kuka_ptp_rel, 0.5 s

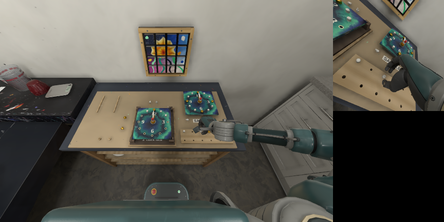R joints 76 70 -115 128 19 -54 87, 423 -214 857, -1 1 -100, 100 1 -1, 28, tips 15 25 124, 24 68 125, 7 69 125, -10 40 66, -22 39 59. Torso joints 742. Base. Head 0 54. Camera 125 -5 1454, 59 0 -81, 0 -100 0

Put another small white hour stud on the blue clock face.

PTP_REL {A1 -1.41, A2 -0.56, A3 -0.04, A4 -1.40, A5 -1.49, A6 0.96, A7 0.87}
GRIP(20.9)
SET_thumb({thumb_x 0.1, thumb_y 4.5, thumb_z -0.5})
SET_index({index_x 0.0, index_y -3.1, index_z 0.0})
SET_middle({middle_x 0.0, middle_y -3.5, middle_z -0.6})
